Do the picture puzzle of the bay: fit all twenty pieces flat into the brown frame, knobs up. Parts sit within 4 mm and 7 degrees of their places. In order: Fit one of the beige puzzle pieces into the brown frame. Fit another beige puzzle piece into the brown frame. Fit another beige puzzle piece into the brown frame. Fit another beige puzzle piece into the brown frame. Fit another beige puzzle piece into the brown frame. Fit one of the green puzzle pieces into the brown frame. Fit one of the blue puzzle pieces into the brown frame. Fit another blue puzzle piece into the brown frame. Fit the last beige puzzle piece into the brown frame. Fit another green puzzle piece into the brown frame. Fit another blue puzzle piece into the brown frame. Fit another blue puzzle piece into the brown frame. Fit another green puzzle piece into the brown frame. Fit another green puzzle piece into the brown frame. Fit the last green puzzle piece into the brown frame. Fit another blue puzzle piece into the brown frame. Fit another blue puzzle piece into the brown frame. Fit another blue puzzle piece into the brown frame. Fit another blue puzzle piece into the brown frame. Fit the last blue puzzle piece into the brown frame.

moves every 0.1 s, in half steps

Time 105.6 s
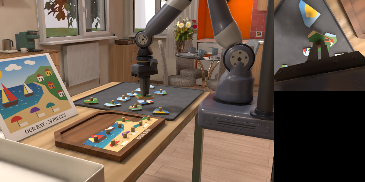C514 R506579534500600501421501439011e558454525

R464500374498576500500
R464502372500576500500
R468504380500572500500
R473518404498560502500
R480530429498544502500
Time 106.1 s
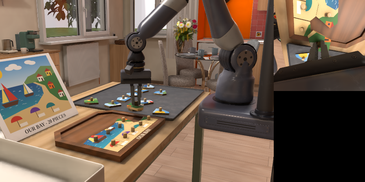C514 R498580504500600501400500497011e551458511

R490534463498524500500
R499530490
R500516500
R500504502
hold
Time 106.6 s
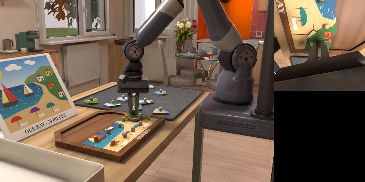C514 R496587497501600500401501512011e546461508

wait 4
R504498502
hold
hold
R502500502
hold
R502500502500500502500
R502500500500500504500
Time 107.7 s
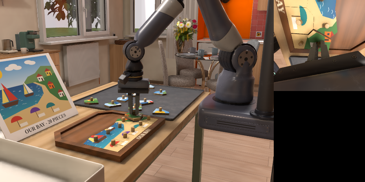C514 R496587498500600500401500512011e546461508

R502504500500500504500
R502508502
R502508502
R502508500
R502508500
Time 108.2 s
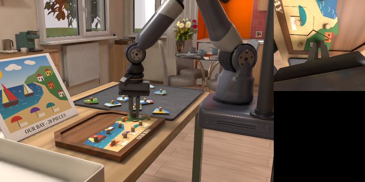C514 R496589497498600500401498512011e546462508

R502506500
hold
hold
R502500502500500500519
hold
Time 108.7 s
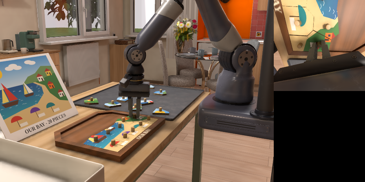C514 R496590497498600500401498512015e545462508

hold
hold
hold
hold
R502482500
R504466506
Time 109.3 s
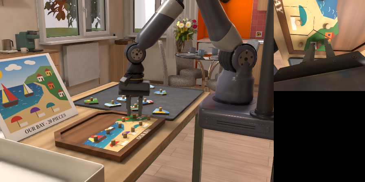C514 R496588497498600500401499512030e546462508

R508460538500506500500
R516466579500510500500
R522478609500512500500
R526492621500516498500
R528498628500516498500
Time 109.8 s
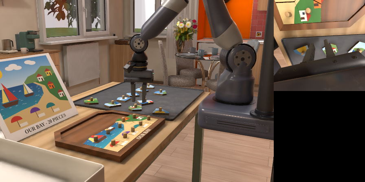C514 R501582523499600499403499523030e553456519

R527500630500516500500
R527500630502516500500
R526502623502514498500
R521510605502512498500
R518518585502510498500
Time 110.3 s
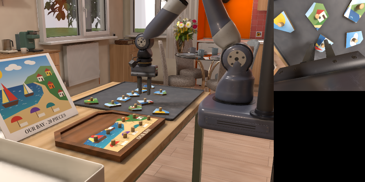C514 R508583555500600499407500536030e555457535

R512522549502506500500
R505522522502504500500
R502516506
hold
hold
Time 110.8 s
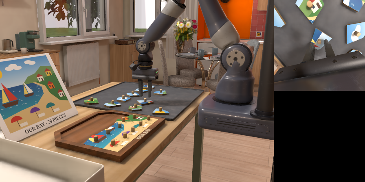C514 R509587560500600500408500538030e553459539

hold
hold
R502506500
R502514500
R502518500
R502518500
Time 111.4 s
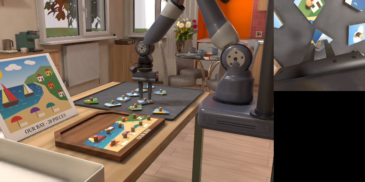C514 R509590560500600500408500538030e551460540

R502514500
R500508500
hold
R502500500
R502500500500500500470
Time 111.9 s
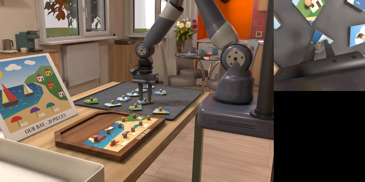C514 R509592559500600500408500538030e549462541

hold
hold
hold
hold
hold
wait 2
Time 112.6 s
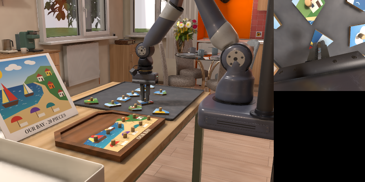C514 R509592559500600500408500538011e549462541

R502484500
R500466498
R491448482500496500500
R480440459500490500500
R466454426500484500500
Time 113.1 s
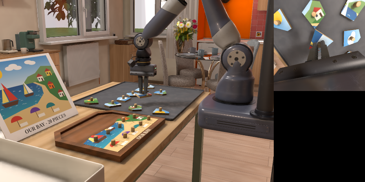C514 R506582555500600501406500535011e555457535

R453476401498480500500
R445492391498476500500
R446498389498476500500
R448500389498476500500
R446500389498476502500
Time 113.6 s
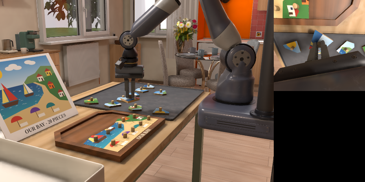C514 R490579523501600500401501512011e549458522

R444502387498476502500
R445500391500478500500
R446500389500478500500
R446500389498476502500
R447500393498476502500
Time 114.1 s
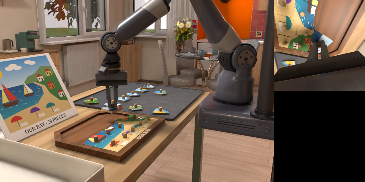C514 R476579495500600501400500492011e540466507

R447500391498476500500
R447500391498476500500
R445498391498476502500
R447500393500478502500
R451506399500480500500
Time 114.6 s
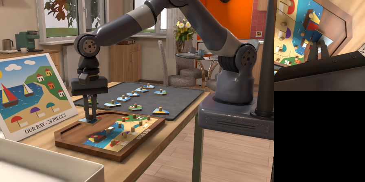C514 R460579461500600501405501468011e530480492

R462518422498484500500
R473530447498488502500
R487530473
R498526492
R502514502
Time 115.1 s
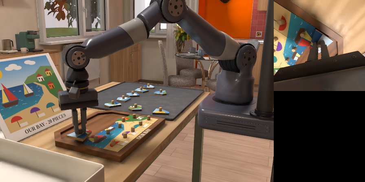C514 R455587451500600500408500461011e524492485

R502504502
R502498502500498500500
hold
R502498500500500500500
R502498500
R502500500
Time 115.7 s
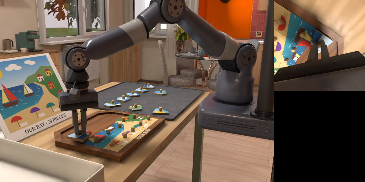C514 R455587451500600500408500461011e524492484

R500502502
R500504502
R502506502
R504508500
R504508498
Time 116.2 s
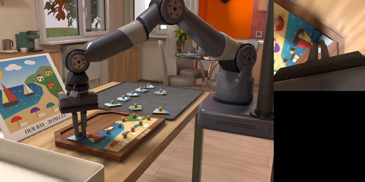C514 R455589451500600500408500461011e524493484

R502506498
R502504498
hold
hold
hold
R502500502500500500519
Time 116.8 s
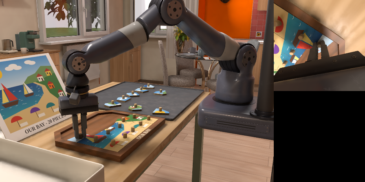C514 R455590451500600500408500461011e524494484

hold
hold
hold
hold
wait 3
R502480500
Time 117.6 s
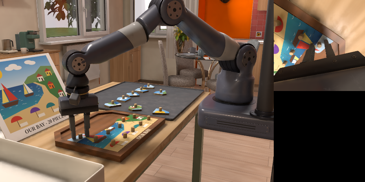C514 R455590451500600500408500461030e523494484

R504462506500502500500
R516458541500506500500
R528466580500510500500
R537478608500514500500
R542492620500514498500
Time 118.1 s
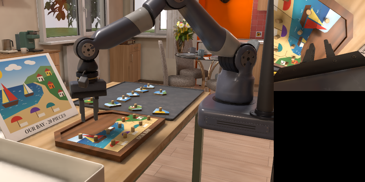C514 R461582470500600500405500469030e529481493

R544498624500516498500
R544498624500516500500
R542498624500516500500
R544498628502516500500
R544498626502516500500
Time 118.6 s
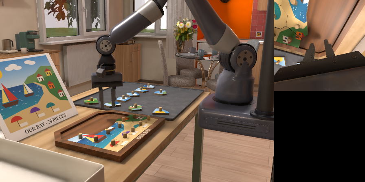C514 R472582504500600500401500484030e536469510

R544498624500516500500
R544498628500516500500
R542498626502516500500
R542498624502516500500
R544498626500516500500
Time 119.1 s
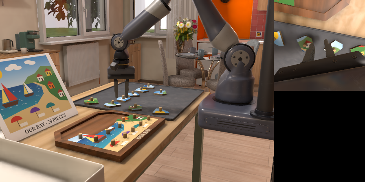C514 R484582539500600499400500499030e542464527

R544498626500516500500
R544500628502518498500
R540500626502516498500
R542498628502516500500
R542498626502516500500
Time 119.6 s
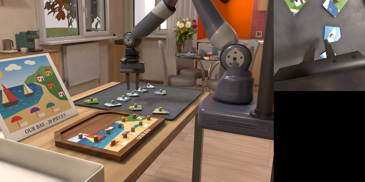C514 R495582574500600499401500515030e548464544

R542500626500516500500
R542500626500516500500
R542498626502516500500
R542498628502516500500
R542500626502516500500
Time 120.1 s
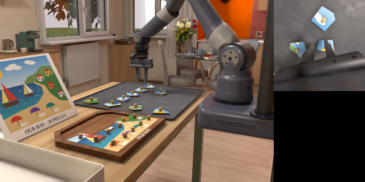C514 R507582609500600499405500530030e553469561

R542500624502516500500
R538500616502516500500
R533508602502514500500
R526516579500510500500
R516522547
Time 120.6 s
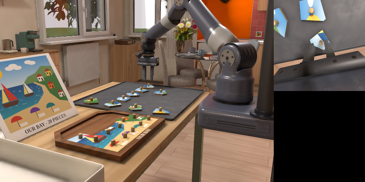C514 R516584637500600499409500542030e556480577

R507522520502502500500
R502514504
hold
hold
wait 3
R500498498
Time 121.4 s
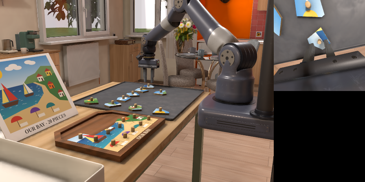C514 R516587638500600500409500542030e556482580

R500498496
hold
hold
R500498500
hold
R500506500
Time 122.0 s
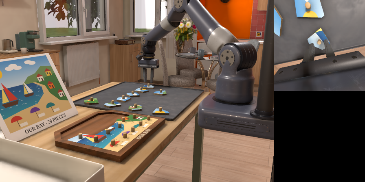C514 R516587638500600500409500542030e556482579

R502512498
R502516498
R502518498
R502514500
R500508500
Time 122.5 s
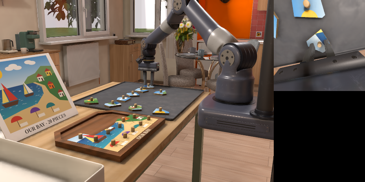C514 R516591638500600500409500542030e555484581

hold
hold
R502498498500500498470
hold
hold
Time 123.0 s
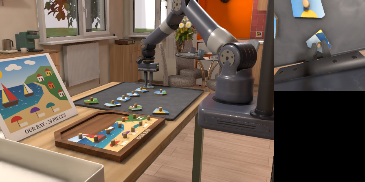C514 R516592638500600500409500542013e555485581

hold
hold
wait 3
R502482498
R500464496
R493446476500490502500
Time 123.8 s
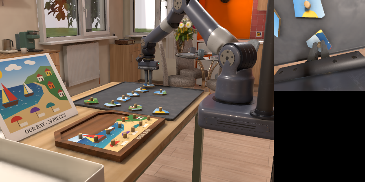C514 R516588638500600500409500542011e555483580

R485440449500476502500
R476454417500462500500
R469476392500450498500
R464490380500446500500
R464496380498446500500
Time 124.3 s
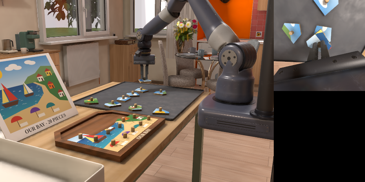C514 R509579615500600501400500506011e555470564

R464498378498444500500
R464498380498444500500
R466498380498444502500
R464500380498444502500
R464498380498444500500
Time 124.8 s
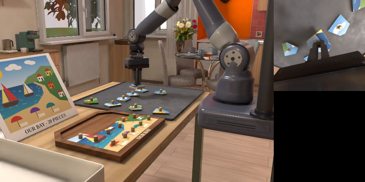C514 R498579581500600500412500453011e551463548

R464498382498446500500
R464500382498446500500
R466500382500446500500
R464498380500444502500
R462498378498444502500
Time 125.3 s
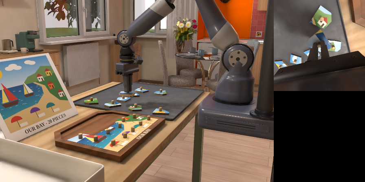C514 R488579548500600501448501415011e547461532

R464498380498444500500
R464498384498446500500
R464498382498446500500
R464500382498444500500
R464500382498444500500
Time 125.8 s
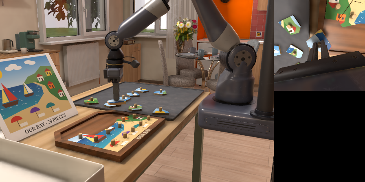C514 R479579518501600501493501400011e541464517

R464498384498444502500
R464498382498444502500
R464500380498446500500
R464500386498448500500
R467504392498450500500
